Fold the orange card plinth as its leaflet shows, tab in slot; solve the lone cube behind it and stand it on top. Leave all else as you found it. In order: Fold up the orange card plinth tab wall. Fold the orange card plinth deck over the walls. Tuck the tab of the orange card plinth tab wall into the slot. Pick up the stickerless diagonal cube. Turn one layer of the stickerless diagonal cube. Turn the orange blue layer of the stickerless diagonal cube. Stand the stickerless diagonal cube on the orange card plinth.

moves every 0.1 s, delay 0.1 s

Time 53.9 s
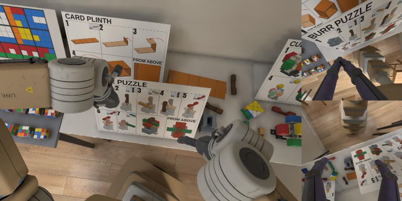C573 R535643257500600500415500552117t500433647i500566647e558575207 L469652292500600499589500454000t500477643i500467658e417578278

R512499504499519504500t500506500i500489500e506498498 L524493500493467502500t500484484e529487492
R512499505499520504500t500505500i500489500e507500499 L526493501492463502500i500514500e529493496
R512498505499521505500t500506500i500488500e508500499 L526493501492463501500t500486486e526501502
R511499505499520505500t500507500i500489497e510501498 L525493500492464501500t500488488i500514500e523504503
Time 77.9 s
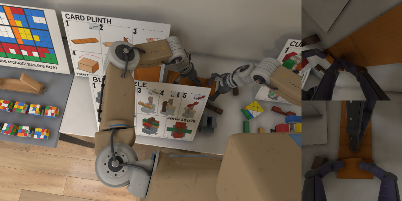C573 R568724334459591510524500597033t500474630i500524631e625638285 L552722344545589497434535567000t500476638i500468657e478634321

R519482494498500493500t500500501 Lt500492494
R525487493498500493500i500499499 L502506497t500491493i500528495
R533495493498500493500t500502500i500498499 L507503496t500493494i500527495
R537502492498500493500t500502499 L514501495t500493493i500528495
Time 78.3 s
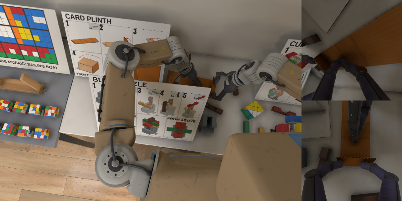C573 R575718332468594508524500597037t500473632i500526632e629632285 L552722343545589497434535567000t500476638i500469657e478634321

R535504493498500493500t500502499e509493499 L520502493t500491491i500527496
R527504494498500493500 L521502492t500492493i500527496
R518505496498500493500t500501499i500499500 L518502493t500491492i500526496
R511507497499500494500 L514501494i500526497
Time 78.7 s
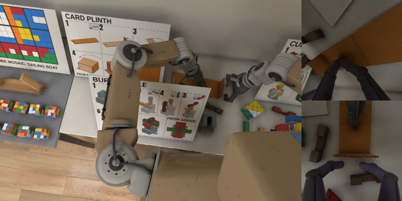C573 R588719330477597506524500597033t500475631i500525631e634630284 L559722342544590497434534567000t500477638i500471657e483634321

R504509498499500496500 L507496496t500490491
R501510498499500497500 L500491498t500491491i500515500
R499509498 L494486502501501501500t500489490i500508500
R498507498500500498500 L487486503t500489491i500506500
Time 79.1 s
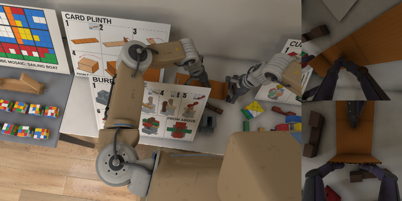C573 R591723330483598504524500597032t500475630i500524631e630631285 L562721341543590498433533567000t500478639i500469658e486633321

R499504498 L480491503500501501500t500486488i500515498
L475498502t500490492i500516498
L475505502500500501500t500490492i500516498
L479510501500500501500t500488491i500516497
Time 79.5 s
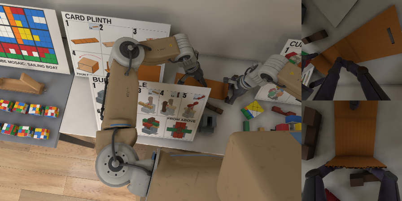C573 R591726330485599504524500597032t500475630i500524631e628632285 L555717343542591498434532568000t500479639i500466658e480630321

L486512500i500509498
L493511500t500490493i500514497
L498509500t500491494i500515497
L500507499t500494495i500520496
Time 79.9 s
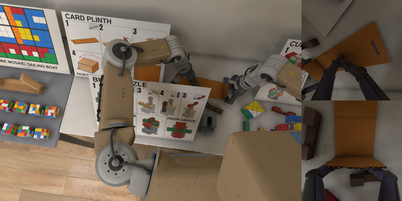C573 R591726330485599504524500597032t500475630i500524631e628632285 L549722343542591498434532568000t500475637i500467657e476633321

Lt500493494i500519497
L500506498i500521498
Lt500495495i500524498
Li500527497
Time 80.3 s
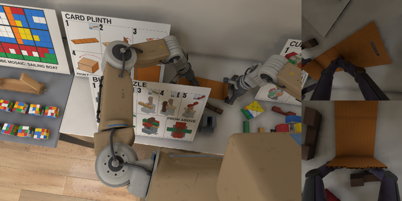C573 R591726329485599504524500597032t500475630i500524631e628633285 L549722344543590497435534568000t500473636i500466656e475634321

R500499499 Li500529496
R498500500500499500500 Li500531495
R496501501 Li500533494
R494500501500499500500 Li500535493
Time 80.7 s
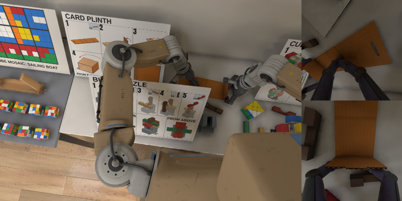C573 R591726330485599504524500597031t500475630i500523630e628633285 L549722343543590496435534568000t500474637i500467656e475634321

R493500501 Li500536493
R494500500i500502501 Lt500493494i500535494
R494499500 Lt500493493i500533494
R495494499 Lt500494493i500536493
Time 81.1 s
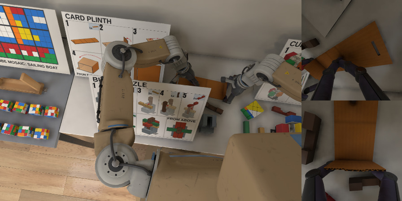C573 R589726331485599504523500597031t500476630i500523630e624633286 L549722343544590496435534568000t500475637i500468656e475634321

R495489500t500500501 Lt500493492i500532495
R494484500501500503500i500502501
R492481501501500505500t500499501 Lt500492493i500534494
R489478501501500505500i500502501 Li500531494
